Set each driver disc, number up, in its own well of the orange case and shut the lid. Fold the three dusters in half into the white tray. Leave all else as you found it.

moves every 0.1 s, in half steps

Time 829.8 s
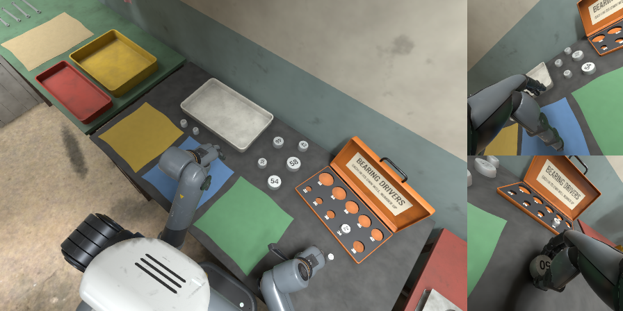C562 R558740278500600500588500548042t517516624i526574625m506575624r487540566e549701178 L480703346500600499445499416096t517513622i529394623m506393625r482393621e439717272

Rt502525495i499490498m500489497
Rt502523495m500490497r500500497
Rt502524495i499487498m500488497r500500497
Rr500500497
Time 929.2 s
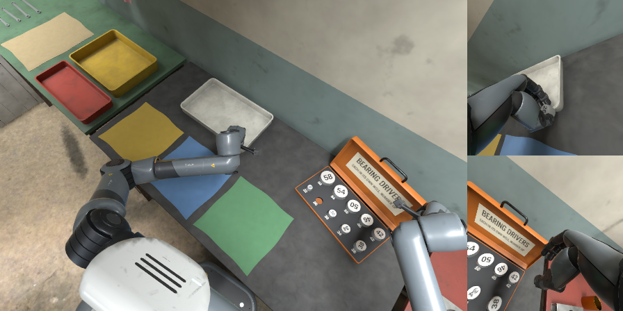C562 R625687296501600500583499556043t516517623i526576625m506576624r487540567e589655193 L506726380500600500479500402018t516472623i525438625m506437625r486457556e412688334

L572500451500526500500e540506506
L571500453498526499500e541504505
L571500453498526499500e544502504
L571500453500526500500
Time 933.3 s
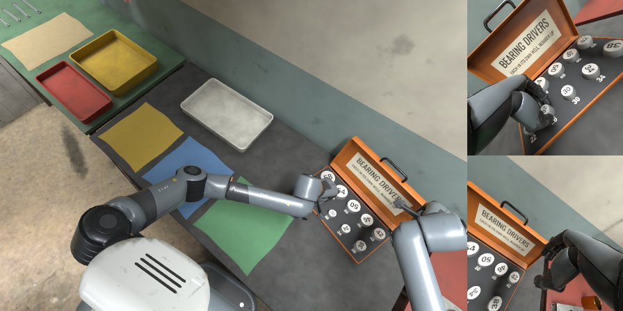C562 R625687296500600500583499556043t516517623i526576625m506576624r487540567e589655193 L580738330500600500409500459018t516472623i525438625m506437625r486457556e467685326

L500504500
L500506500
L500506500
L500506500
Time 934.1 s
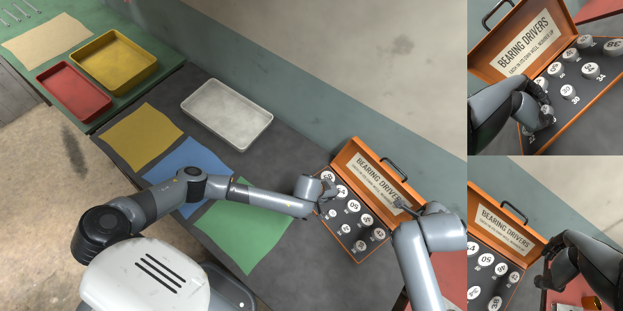C562 R625687296500600500583499556043t516517623i526576625m506576624r487540567e589655193 L580739330500600500409500459018t516472623i525438625m506437625r486457556e467685325

hold
hold
hold
L498500499t502488497i500506498m500506498
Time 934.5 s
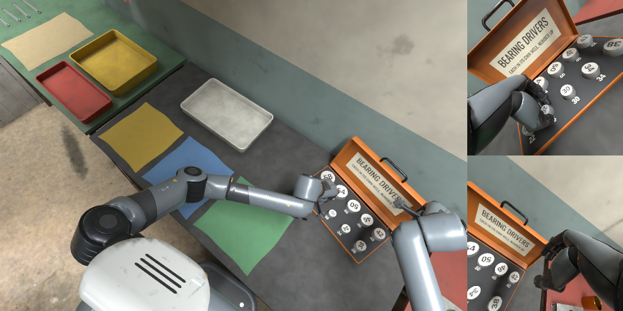C562 R625687296500600500583499556043t516517623i526576625m506576624r487540567e589655193 L580739330500600500409500459018t516472624i525438625m506438625r486457556e467685325

Lt501496499i500502499m500502499
Lt500501500i500499500m500499500
Lt500501500i500499500m500499500
Lt500502500i500498500m500498500
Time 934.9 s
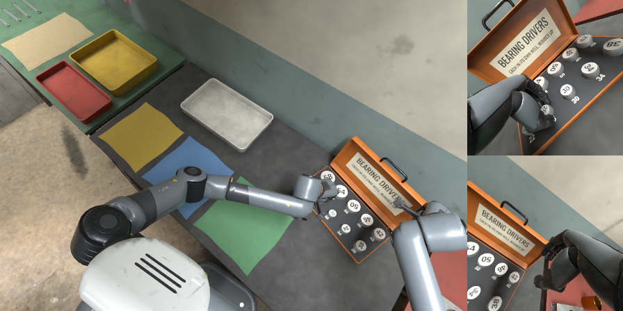C562 R625687296500600500583499556043t516517623i526576625m506576624r487540567e589655193 L579739330500600500409500459021t516474624i525436625m506436625r486457556e467685325

Lt500502500i500498500m500498500
Lt500506500i501493500m500493500r500501502
Lt500506500i501493500r500501505
Lt500506500r500501505
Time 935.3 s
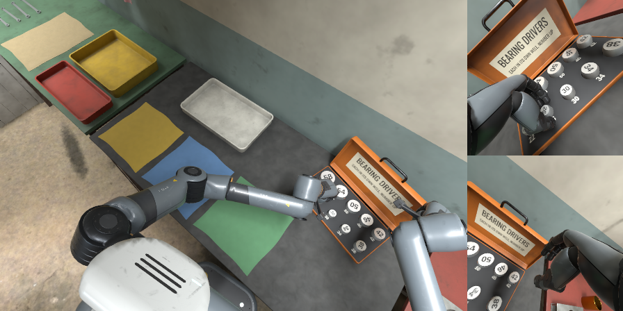C562 R625687296500600500583499556043t516517623i526576625m506576624r487540567e589655193 L580739330500600500409500459033t516479624i526430625m506430625r487458559e467685325

Lt500502500i500498500m500499500r500501505
Lt500499500r500501505
Lr500501504
Lr500501503
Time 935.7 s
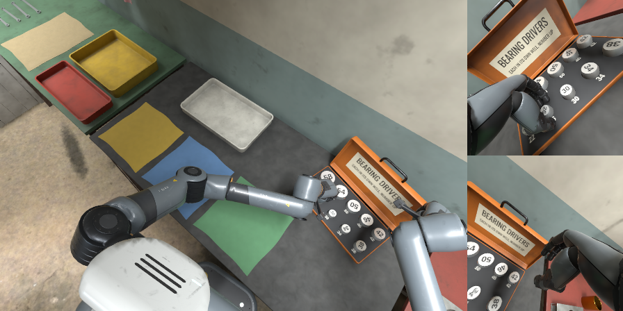C562 R625687296500600500583499556043t516517623i526576625m506576624r487540567e589655193 L580739330500600500409500459034t516479624i526429625m506429625r487459565e467685325

Lr500501502
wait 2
R500498503 L499494502t501499500
R500498507t501501500 L499484502
R498498513 L500468500t500499500
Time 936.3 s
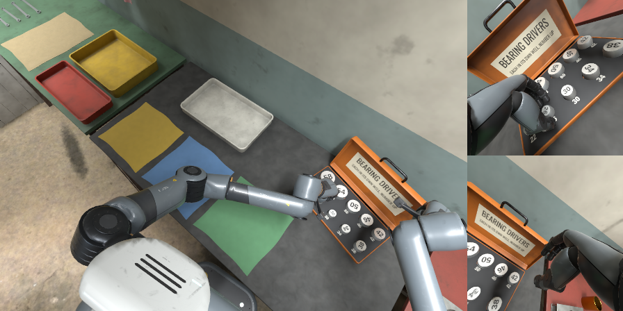C562 R625687296500600500583500556043t516517623i526576625m506576624r487540567e589655194 L579737330500600500409500459033t517479624i526429625m506429625r487460567e466685326

R496494522t501500500 L497454500t500498500
R496492529t500504500i500498500m500498500r500500499 L489440502
R497492535t500501500i500499500m500499500r500501500 L475434504t500501500i500499500m500499500
R496492536t500504500i500498500m500498500r500500499 L453446510500494500500t500501500
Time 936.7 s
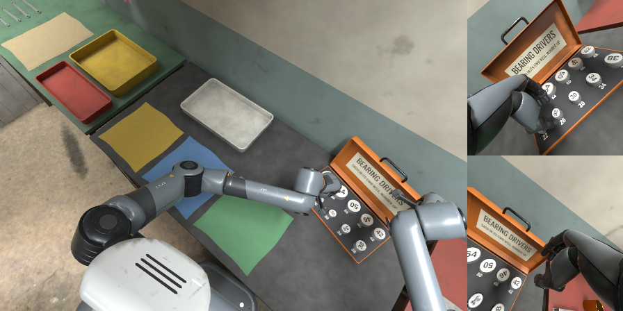C562 R625686302500600500583500556040t517519623i526575625m506575624r487540566e590657200 L577725331500600500409500459031t517477624i526429625m506429625r487460567e464683329

R495492538t500500501r500500501 L432464515500486500500t500502500i500498500m500498500
R495490538 L424474517500484500500e437510526
R497490538t500499500 L421478517499486502500t500502500i500498500m500498500
R497492538 L421480517499486502500
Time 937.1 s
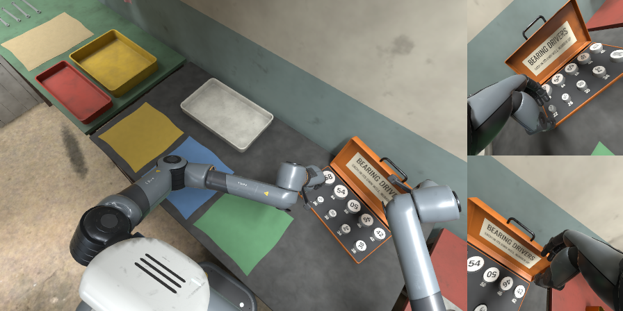C562 R624684310500600500583500556039t517519624i526574625m506574624r487540567e592659209 L561718334501600500413501450035t517479624i526427625m506427625r487460567e451685335

R497492538t500501499i500499500m500499500 L421480517499486502500t500502500m500498500
R497492535t500501500 L421480517500486503500i500499500
R496492536i500500501m500501500 L421480517500486503500t500502500i500499500
R496490536t500504500i500498500m500499500r500500499 L421480517500486500500i500498500m500499500
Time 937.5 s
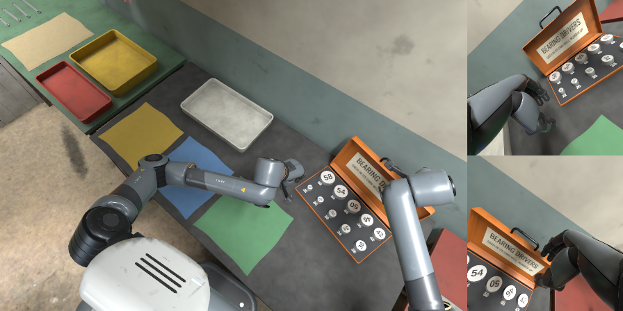C562 R624682318500600500583500556037t517520624i526574625m506573624r487540567e592660218 L544714338501600500419501441039t517481624i526426625m506425625r487460567e437687337

R497492538t500501500i500499500 L421480517500486500500t500502500m500498500e432496505
R499492536 L421480517499488502500
R497492535t499500500i500499500m500499500 L423480518499488502500i500499500
R497492535m500499500r500500501 L421482517499486502500t500502500i500498500m500499500
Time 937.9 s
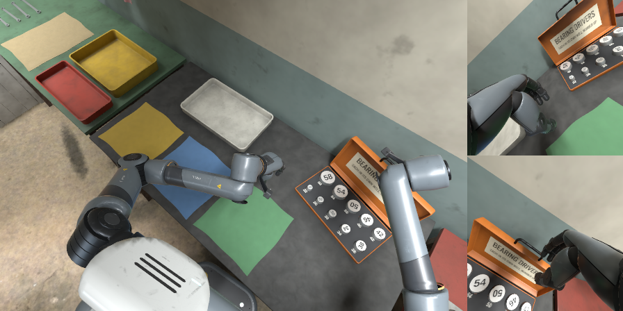C562 R624681326500600500583500555035t517521624i526572625m506573624r487540566e592660227 L527709342501600500425501434042t517483624i526424625m506424625r487460567e422686337

R497492538t500501500m500499500 L421480517499486502500m500499500
R500494537t501504500i500498500m500498500r500500499 L423480518500486503500t500502500i500498500m500498500
R504498535498500499500t500501500i500499500m500499500r500500499 L424482517500486503500
R511504533r500499500 L422482515499486502500t500502500i500498500m500498500
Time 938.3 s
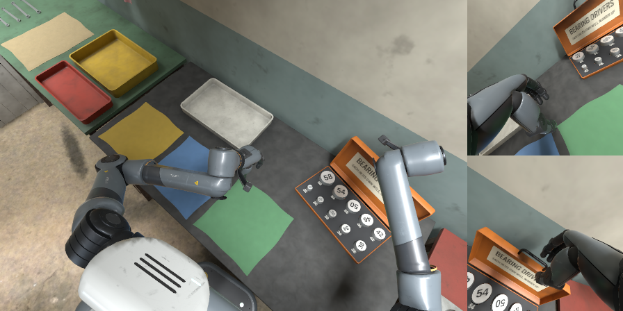C562 R624680334500600500583500555031t517524624i526571625m506571624r487540566e590659236 L510704346501600500433501426046t517484624i526422625m506422625r487460567e407684335

R515508531t500499500r500500501 L424480517500488500500e430476484
R516508522 L435482515500490500500
R515508516 L450486511499492502500t500501500e462496480
R511508508 L468490507500494503500e491530471
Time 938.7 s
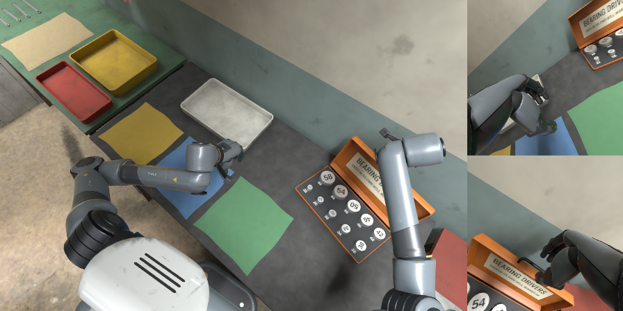C562 R627681340500600499583501555031t517523624i526571625m506571624r487540567e589659241 L496701349501600500439500421048t517486624i526421625m506421625r487460567e394681331

R508506503 L482496504502496501500e509550467
L492500501e512536477
R502500501 L497500500
hold
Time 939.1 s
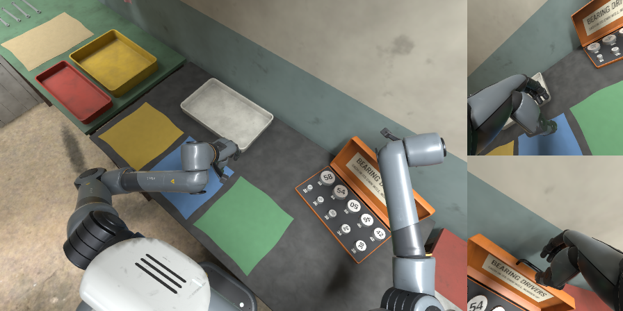C562 R628682340500600500583500555031t517523624i526571625m506571624r487540567e588659242 L493700350501600500440501420049t517486624i526421625m506421625r487460567e395688326

hold
R500502500
R500504500
R500508500
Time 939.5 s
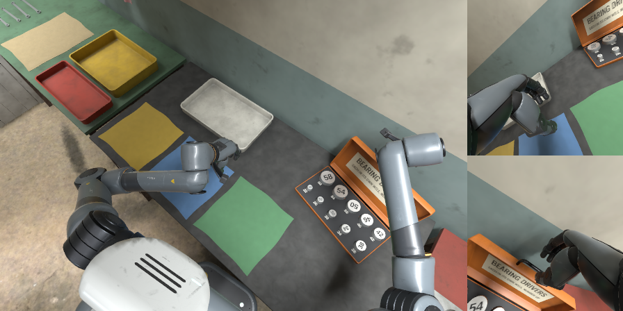C562 R628683340500600500583500555031t517523624i526571625m506571624r487540567e588659242 L493700350501600500440501420049t517486624i526421625m506421625r487460567e395688326

R500514503t500501500i500499500
R500520503500502500500m500499500
R500522503
R502524501501500498500
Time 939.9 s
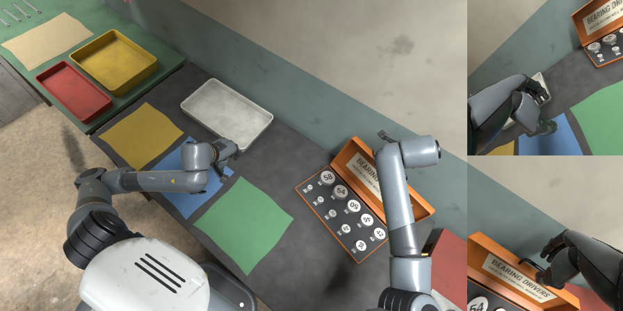C562 R629687341500600500584500555030t517524624i526570625m506570624r487540567e588661242 L493700350501600500440501420049t517486624i526421625m506421625r487460567e395688326

R502524501
R500520500
R499516502
R499510502
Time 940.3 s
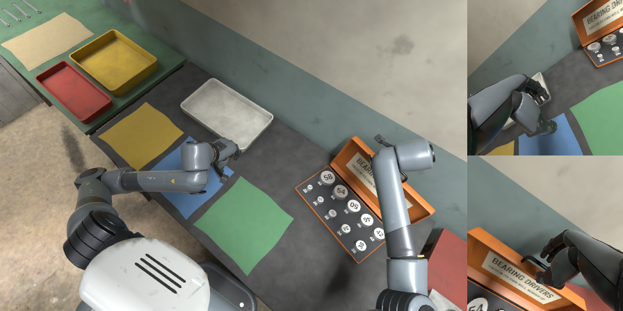C562 R629691341501600500584499555030t517524624i526570625m506570624r487540567e588663242 L493700350501600500440501420049t517486624i526421625m506421625r487460567e395688326

R500506500
hold
hold
Rt500502500i500497500m500498500
Rt500505500i499494500m500496500
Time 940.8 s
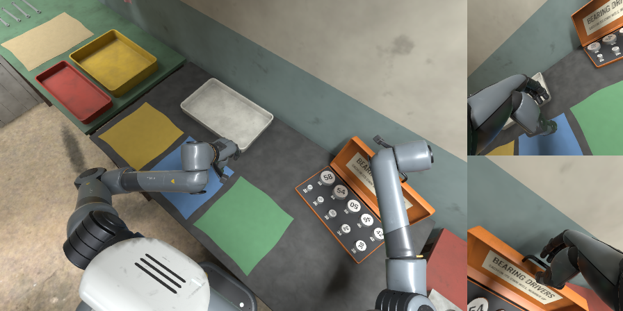C562 R629692341501600500584499555029t517524624i526569625m506570624r487540567e587663241 L493700350501600500440501420049t517486624i526421625m506421625r487460567e395688326

Rm500496500
Rt500504500i499494500m500496500
Rt500504500i499494500m500496500
Rt500504500i499494500m500496500
